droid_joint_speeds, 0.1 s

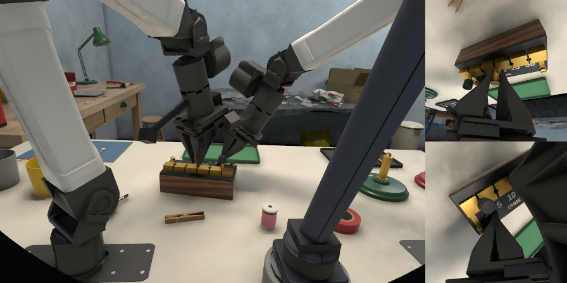R joints 49 19 106 29 75 78, 278 86 60, 8 50 -86, 40 78 49, 0. L joints 39 -12 124 49 87 -9, 252 139 79, 21 -24 -95, 76 65 0, 15. Camera -230 129 294, 94 -5 -34, -4 -100 2

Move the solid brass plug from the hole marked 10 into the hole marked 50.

[0.00, 0.00, 0.00, 0.00, 0.00, 0.00, 1.00, 0.05, -0.02, -0.04, 0.05, 0.17, 0.42, 0.94]
